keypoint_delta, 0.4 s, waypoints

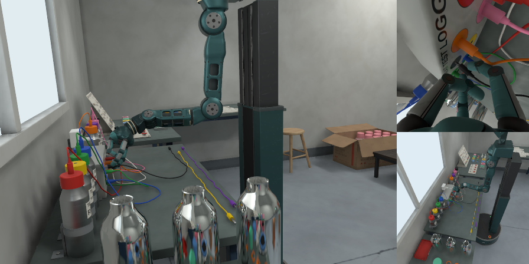R -352 348 1187, -31 73 -61, 93 37 -3, 28, tips 0 29 105, 16 10 153, -16 10 152. Base. Camera 447, -1 20 98, 100 5 0

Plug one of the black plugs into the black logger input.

R508502501504501500495498501t500499500i500500499m501499500
